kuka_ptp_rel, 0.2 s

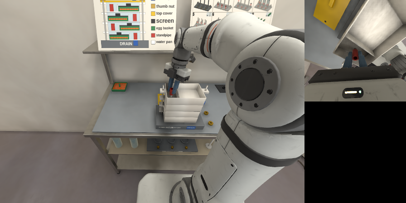R joints -5 2 101 8 83 50, 452 66 234, -12 12 -98, -72 -69 0, 18. Torso joints 386. Base. Head 1 43. Camera 6 152 572, 73 2 -68, 2 -100 0

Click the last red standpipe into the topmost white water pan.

PTP_REL {A1 0.26, A2 -0.18, A3 1.14, A4 0.47, A5 -1.43, A6 -0.57}
GRIP(0.0)
